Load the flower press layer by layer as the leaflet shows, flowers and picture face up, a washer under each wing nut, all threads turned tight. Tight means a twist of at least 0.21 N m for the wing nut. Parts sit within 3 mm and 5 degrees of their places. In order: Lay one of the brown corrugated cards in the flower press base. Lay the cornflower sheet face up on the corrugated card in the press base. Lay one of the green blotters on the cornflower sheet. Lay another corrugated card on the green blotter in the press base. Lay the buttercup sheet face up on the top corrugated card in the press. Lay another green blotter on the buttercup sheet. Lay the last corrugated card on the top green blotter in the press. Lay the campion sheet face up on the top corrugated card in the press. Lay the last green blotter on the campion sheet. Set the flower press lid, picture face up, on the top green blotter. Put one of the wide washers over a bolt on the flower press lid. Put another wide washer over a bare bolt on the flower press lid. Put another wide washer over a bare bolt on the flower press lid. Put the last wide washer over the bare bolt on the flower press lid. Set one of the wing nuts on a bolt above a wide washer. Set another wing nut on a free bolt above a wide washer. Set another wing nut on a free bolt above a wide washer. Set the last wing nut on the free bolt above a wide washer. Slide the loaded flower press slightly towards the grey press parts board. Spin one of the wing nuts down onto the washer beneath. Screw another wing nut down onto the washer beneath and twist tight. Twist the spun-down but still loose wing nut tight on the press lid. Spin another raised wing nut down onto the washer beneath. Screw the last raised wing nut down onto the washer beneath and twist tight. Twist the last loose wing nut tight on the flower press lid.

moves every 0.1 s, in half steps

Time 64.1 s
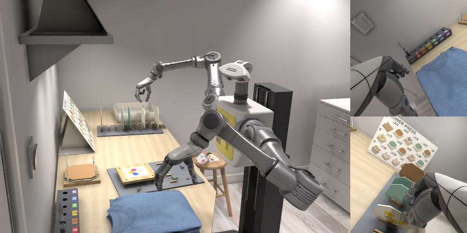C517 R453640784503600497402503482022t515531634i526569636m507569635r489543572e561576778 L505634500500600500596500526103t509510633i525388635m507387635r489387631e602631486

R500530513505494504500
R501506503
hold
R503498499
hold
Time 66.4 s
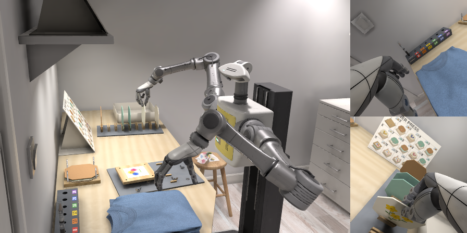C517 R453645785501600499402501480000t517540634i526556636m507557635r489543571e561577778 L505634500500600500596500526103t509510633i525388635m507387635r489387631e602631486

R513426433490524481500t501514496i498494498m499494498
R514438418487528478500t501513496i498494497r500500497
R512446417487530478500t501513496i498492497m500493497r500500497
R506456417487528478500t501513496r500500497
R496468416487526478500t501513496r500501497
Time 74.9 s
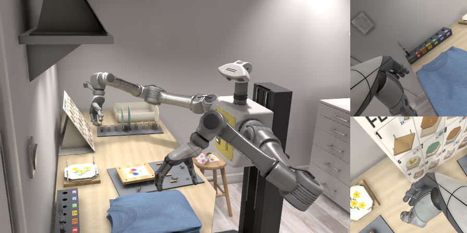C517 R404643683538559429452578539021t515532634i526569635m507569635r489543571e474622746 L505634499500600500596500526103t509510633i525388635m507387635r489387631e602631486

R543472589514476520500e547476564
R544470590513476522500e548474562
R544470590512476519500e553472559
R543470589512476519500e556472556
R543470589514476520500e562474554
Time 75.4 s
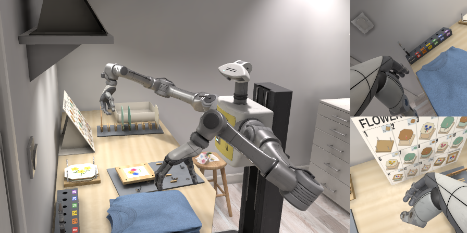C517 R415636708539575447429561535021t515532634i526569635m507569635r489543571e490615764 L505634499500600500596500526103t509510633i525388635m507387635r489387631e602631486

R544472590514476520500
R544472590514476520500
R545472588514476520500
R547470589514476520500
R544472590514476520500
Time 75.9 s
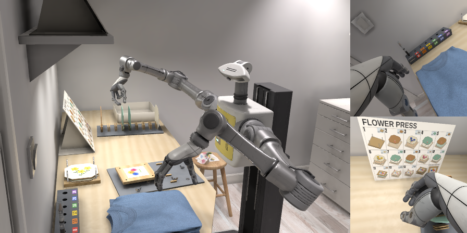C517 R425630731534587464414544525021t515532634i526569635m507569635r489543571e511604777 L505634500500600500596500526103t509510633i525388635m507387635r489387631e602631486

R543476589513476522500
R537484587513474522500
R529494587513474522500
R516510586513474522500e570432489
R505524587513472524500e549458492
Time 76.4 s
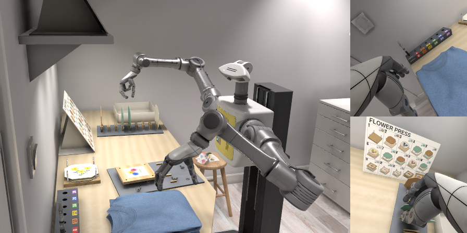C517 R434628759520597485402521504021t515532634i526569635m507569635r489543571e536583779 L505634499500600500596500526103t509510633i525388635m507387635r489387631e602631486

R497538586515470524500
R491546586515470524500
R490556577513472522500
R493568557511480517500
R497562533507488509500
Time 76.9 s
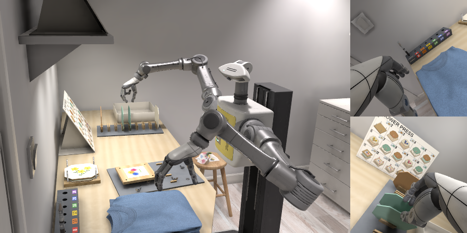C517 R431642780502600499402501481021t515532634i526569635m507569635r489543571e541581779 L505634500500600500596500526103t509510633i525388635m507387635r489387631e602631486

R500534513
R501508503
hold
R503496499499500502500
hold
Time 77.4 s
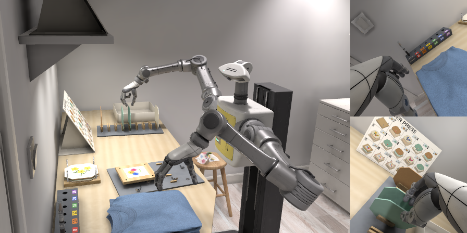C517 R430647782500600500402500478021t515532634i526569635m507569635r489543571e540582780 L505634500500600500596500526103t509510633i525388635m507387635r489387631e602631486

hold
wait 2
R501498496
R502498494
hold
hold
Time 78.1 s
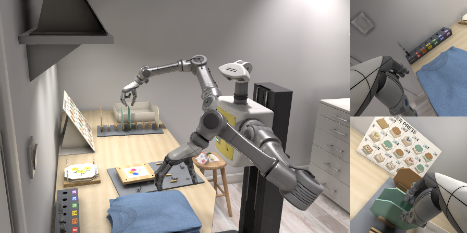C517 R430647781500600500402500478021t515532634i526569635m507569635r489543571e541581780 L505634500500600500596500526103t509510633i525388635m507387635r489387631e602631486

R504522501t500501500i500499500
R503544503t501505500i500496500m500496500
R503536503t501505500i500495500
R502514501t501505500i500495500m500495500
R504502499502500501500t501505500i500495500m500495500
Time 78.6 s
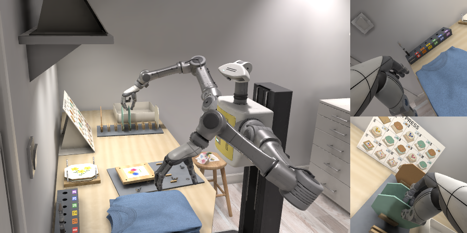C517 R430654782500600500402500478012t516537634i526565635m507565635r489543571e539583780 L505634500500600500596500526103t509510633i525388635m507387635r489387631e602631486

Rt501504500i500495500m500495500
Rt501504500i500495500m500495500
R500490500t501504500i500494500m500495500
R501456498499500497500t501504500i500495500m500495500
R502418488497504497500t500503499i499498499m500499499
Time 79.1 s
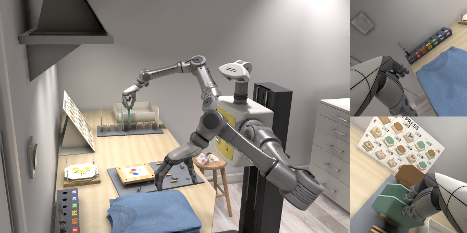C517 R431652782500600500402500478001t517541635i526558636m507558636r489543571e540582780 L505634500500600500596500526103t509510633i525388635m507387635r489387631e602631486

R508412460495514490500t501508497i499497498m500498498r500501498
R513426433490524481500t501513495i498496497m499496497r500500497
R515438421487528478500t501513495i498494497m499495497r500500497
R514446420487528478500t501512496i498493498m499494498r500500497
R508456418487528478500t501511496r500500497
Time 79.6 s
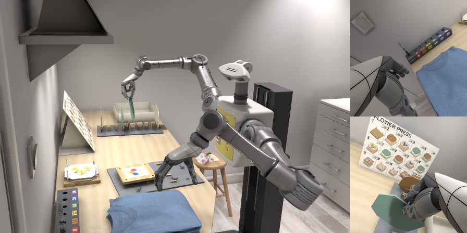C517 R434631764515598490401515498000t517544634i525558635m506558635r489543568e539581779 L505634499500600500596500526103t509510633i525388635m507387635r489387631e602631486

R500468415487528478500t501511496r500500497
R489484411488526479500t501512496i499493497m500495497r500501497
R481498410488524481500t501512496r500501497
R473512408489522483500t501512496r500501497
R470522406489522483500t500512496r500501497
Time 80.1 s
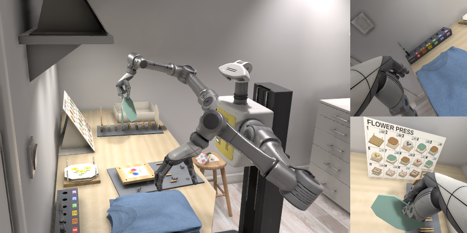C517 R431627739528592474408533519000t517543634i526558635m507557635r489545563e519599780 L505634500500600500596500526103t509510633i525388635m507387635r489387631e602631486

R466524405489522483500t500512496
R466524405489522483500t500512496r500501499
R468524406491520484500t500512496r500501499
R469526408491520484500t500512496
R467526408489522483500t500512496
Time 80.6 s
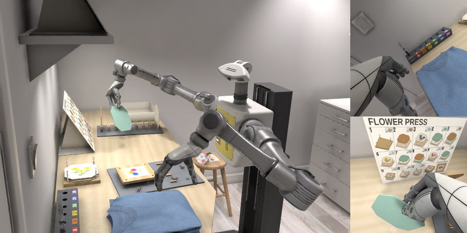C517 R421634713535584459420550533000t517543634i526558635m507557635r489546560e495614769 L505634499500600500596500526103t509510633i525388635m507387635r489387631e602631486

R468524406489522483500t500512496
R468524406491520484500t500512496
R469524408491520484500t500512496m500496498e447502441
R467524408490522486500t500512496e451498440
R468522410490522486500t500512496e453508436
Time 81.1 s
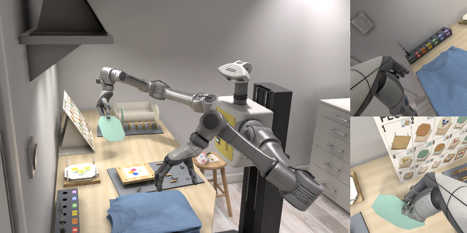C517 R412641686538574444437565543000t517543634i526557635m507558635r489546560e479618752 L505634499500600500596500526103t509510633i525388635m507387635r489387631e602631486

R469526408490522486500t500512496e451520429
R469526408488522485500t500512496e452524426
R469524408488522485500t500512496e457516425
R469526408491522484500t500512496e462516421
R469524408491522484500t500512496
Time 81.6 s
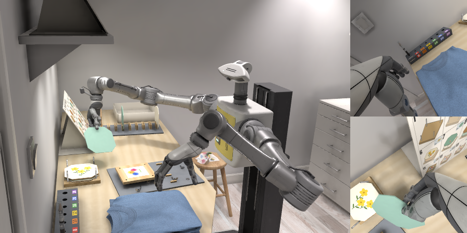C517 R402648660536562430457577547000t517543634i526557635m507558635r489546560e467622732 L505634499500600500596500526103t509510633i525388635m507387635r489387631e602631486

R469524408490522486500t500512496
R469524408490524486500t500512496
R470526411490524486500t500512496
R470524411490522486500t500512496
R473522416490520486500t499512496
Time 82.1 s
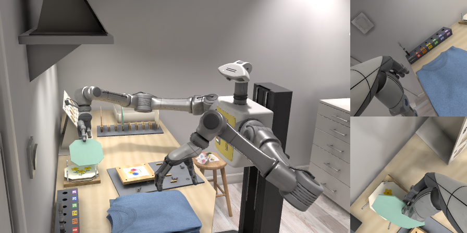C517 R393655634529550419480586546000t517543634i526557635m507558635r489546560e460625708 L505634499500600500596500526103t509510633i525388635m507387635r489387631e602631486

R484512450494514492500t499512496
R495504485t499512496
Rt499512496
Rt499512495
Rt499512495i499494498
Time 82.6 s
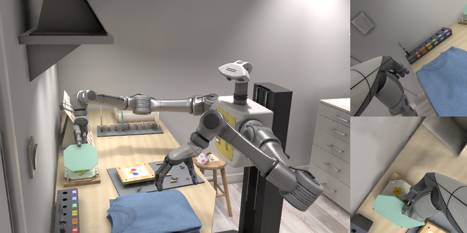C517 R391657627526547416486588545000t517543634i526557635m507558635r489546560e459625700 L505634499500600500596500526103t509510633i525388635m507387635r489387631e602631486

R502498501t499512496
R502498501498500499500t499512496
R502504505488502498500t499512496
R501516509480504495500t499512496
R500534511483502494500t499512496
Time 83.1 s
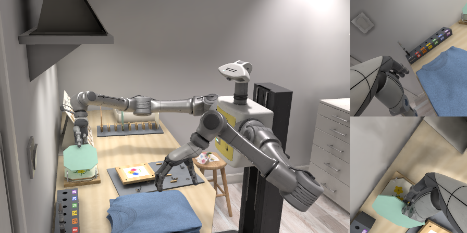C517 R391658627526541412489591539000t517543634i526557635m507558635r489546560e460629703 L505634499500600500596500526103t509510633i525388635m507387635r489387631e602631486

R502544507489500496500t499512496
R503542503492500499500t499512496
R501536503492500499500t499512496
R501530503492500497500t499512496
R503526503492500497500t499512496
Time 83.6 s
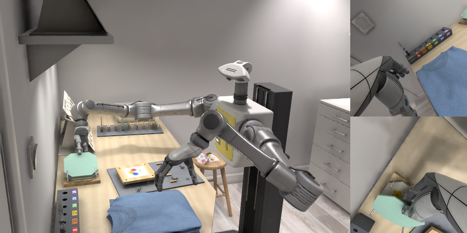C517 R390669627527532409491595531000t517543634i526557635m507558635r489546560e461636704 L505634499500600500596500526103t509510633i525388635m507387635r489387631e602631486

R503516503t499512496
R503506503t499512496
Rt499512496
Rt499512496i498494498
Rt499512496
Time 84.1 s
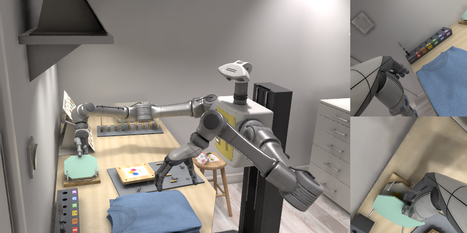C517 R390671627527530409492595529000t517543634i526557635m507558635r489546560e461638704 L505634499500600500596500526103t509510633i525388635m507387635r489387631e602631486

Rt499512496
Rt499512495
Rt499512495
Rt499512495
R503498503498500499500t499512496
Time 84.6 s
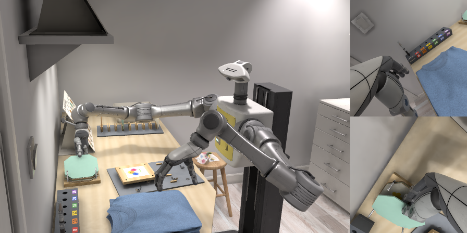C517 R390671627527530409492595529000t517543634i526557636m507558635r489546560e461638704 L505634499500600500596500526103t509510633i525388635m507387635r489387631e602631486

Rt499512496
Rt499512496
Rt499513496
Rt499513496
Rt499506498i499497499m500498499
R501500503t500500499i500499500m500499500
R501508504t500499500i500501500m500501500
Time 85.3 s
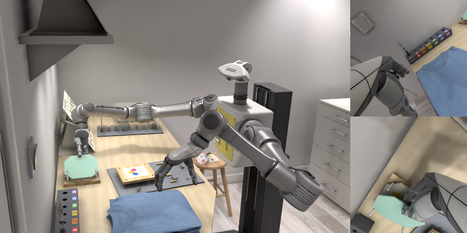C517 R391671628527530408492596528000t517542634i526558636m507558635r489546560e461638704 L505634499500600500596500526103t509510633i525388635m507387635r489387631e602631486

R500520506
R499524510t500500499i500501500m500502500
R499520515t500499500i500502500
R498512516t499495500i500506500m500505500r500500501
R497506520t499491500i500510500m500511501r500498505
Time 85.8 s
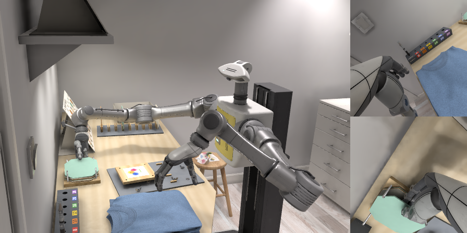C517 R390676629527529408492596528003t517540634i526560636m507558634r489546560e462640705 L505634499500600500596500526103t509510633i525388635m507387635r489387631e602631486

R496502524t499491500m500514501r500499506
R494494528t499496500r500499506
R492482533m500503500r500499506
R492466540m500499500e495468507
R492444540m500498500r500499503e495458507
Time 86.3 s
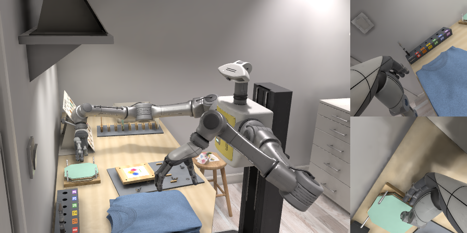C517 R387674637527529408492596528023t515532634i526569636m507572635r489544569e461637707 L505634499500600500596500526103t509510633i525388635m507387635r489387631e602631486

R494414530m500498500
R499402527503496503500
R502410541506492508500
R503424563509484516500
R504438584513476522500
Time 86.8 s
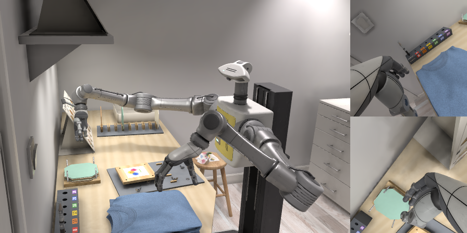C517 R386651649530535412484593532021t515532634i526569636m507570635r489543571e461624711 L505634499500600500596500526103t509510633i525388635m507387635r489387631e602631486

R507446594515474524500
R509448594517472525500
R509450594517472525500
R509452594517472525500
R508454596517472525500
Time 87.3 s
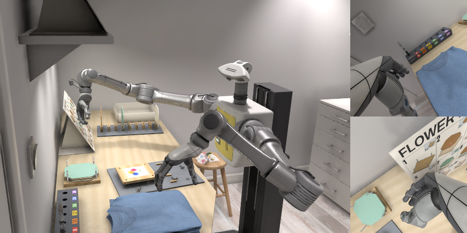C517 R388638675540556428454580537021t515532634i526569636m507570635r489543571e464614723 L505634499500600500596500526103t509510633i525388635m507387635r489387631e602631486

R508458596517472525500e519464541
R510462597517472525500e521470543
R511464600517474525500
R509470599517474525500
R509474599517472525500
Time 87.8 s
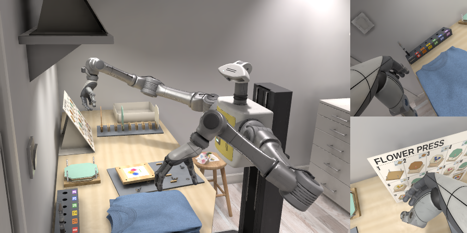C517 R390629703540576449427560533021t515532634i526569636m507570635r489543571e470608736 L505634499500600500596500526103t509510633i525388635m507387635r489387631e602631486

R511478600517472525500
R513482602516474527500
R512486604516474527500
R512488604517472525500
R509496601517472525500
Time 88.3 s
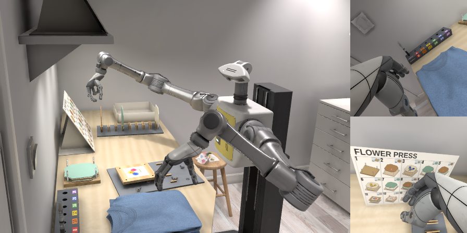C517 R391625729531590470410538520021t515532634i526569636m507570635r489543571e480607752 L505634499500600500596500526103t509510633i525388635m507387635r489387631e602631486

R504506597515472524500e539504546
R500518596515470524500e538506543
R497530592515470524500e533512539
R491540590514470526500
R488548589516468527500
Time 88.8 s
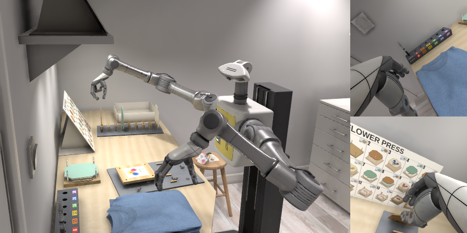C517 R390630756515598490401514497021t515532634i526569636m507570635r489543571e490610764 L505634499500600500596500526103t509510633i525388635m507387635r489387631e602631486

R488560576513472522500
R493572555509480516500
R498560531505488510500
R500530513
R501504503501500503500
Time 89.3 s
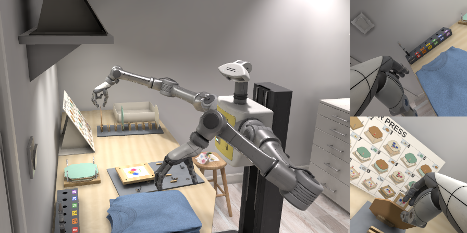C517 R387646772500600500402500478021t515532634i526569636m507570635r489543571e495616769 L505634500500600500596500526103t509510633i525388635m507387635r489387631e602631486

hold
hold
hold
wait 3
R503498497
hold
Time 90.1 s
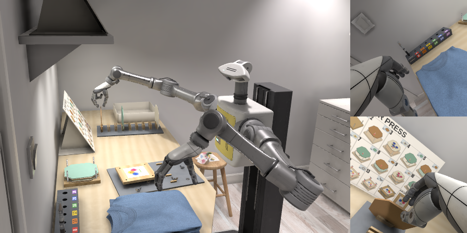C517 R386647772500600500402500479021t515532634i526569636m507570635r489543571e496616769 L505634500500600500596500526103t509510633i525388635m507387635r489387631e602631486

hold
hold
R503522499t500503500i500495499m500497500
R503542499498500499500t501504500i500493499m500496500
R503536499t501504500m500496500
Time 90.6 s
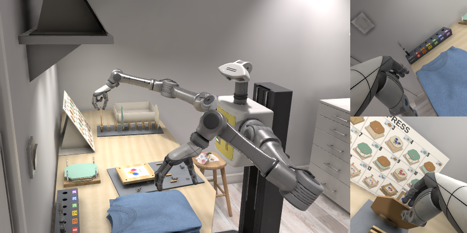C517 R387652772500600500402500479014t516535634i526564635m507566635r489543571e496618770 L505634500500600500596500526103t509510633i525388635m507387635r489387631e602631486

R503516499t501504500i500496500m500496500
Rt501504500i500496500m500496500
Rt501504500i500496500m500495500
Rt501504500i499496500m500495500
R503490499t501504500i499496500m500495500
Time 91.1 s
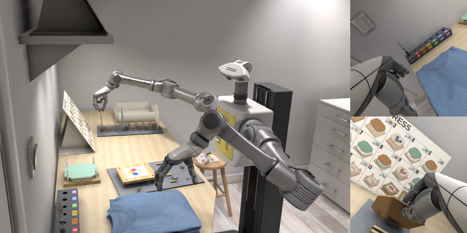C517 R387654772500600500402500479003t517540634i526559635m507560635r489543571e497619770 L505634500500600500596500526103t509510633i525388635m507387635r489387631e602631486

R501454496501500498500t500499500i499500500m500495500
R503416486499504496500t500503499i500499499m500499499
R509412457495514490500t501509497i499497498m500499498r500500498
R515426429490524481500t501514495i499495498m499497497r500500497e475466474
R517436417487530476500t501512496i499494498m499495498r500500497
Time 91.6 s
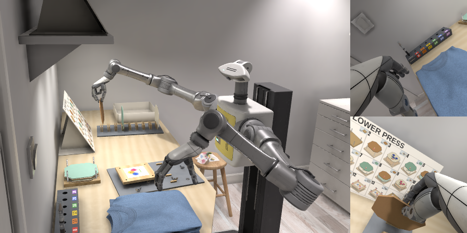C517 R389635760510599493401509491000t517542634i525558635m507558635r489543569e492612766 L505634500500600500596500526103t509510633i525388635m507387635r489387631e602631486

R517442415487532476500t501511496r500500497
R514456412487530476500t501510497r500500497
R511472408487528478500t501511497r500500497
R506490405487528478500t501511497r500501497
R502506403487526478500t501511496r500501497
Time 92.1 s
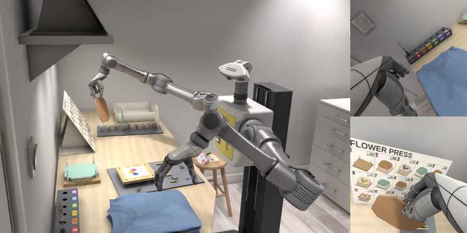C517 R392627735526594476406530516000t517542634i526558635m506558635r489544564e484608757 L505634499500600500596500526103t509510633i525388635m507387635r489387631e602631486

R499518400488526479500t501511496r500501497
R499526400488526481500t501511496e464510458
R500528398488526481500t500511496r500501498e469510457
R501528401488524481500t500511496i498494498e465510454
R499528400488524481500t500511496r500502499
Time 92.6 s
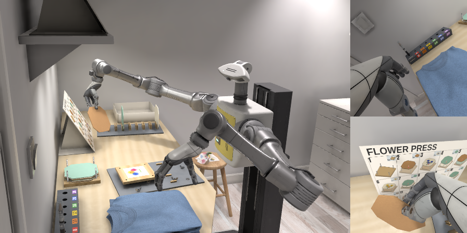C517 R392634706535584459420550533000t517542634i525558635m506558635r489545561e475611746 L505634499500600500596500526103t509510633i525388635m507387635r489387631e602631486

R499530400488526481500t500511496
R500530398488526481500t500511496
R499528400488524481500t500511496
R501528401488524481500t500511496
R501528401490526481500t500511496
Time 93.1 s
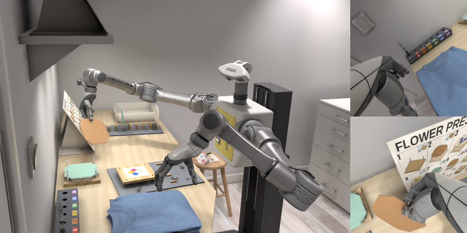C517 R391641680538573443438566543000t517542634i525558635m506558635r489547560e467616732 L505634499500600500596500526103t509510633i525388635m507387635r489387631e602631486

R502530399490526481500t500511496
R501530401488526481500t500511496
R501528401488526481500t500511497m500496498
R501528401488524481500t500511497e482514436
R501530401487524483500t500511496
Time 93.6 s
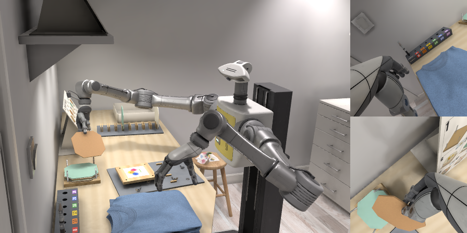C517 R391650648534558426466581547000t517542634i525558635m507558635r489547560e462621716 L505634499500600500596500526103t509510633i525388635m507387635r489387631e602631486

R501530401489526483500t500511496
R502528403490526481500t500511496
R504526410489524483500t500511496
R503516444493514489500t500511496
R502504482497506497500t499511496
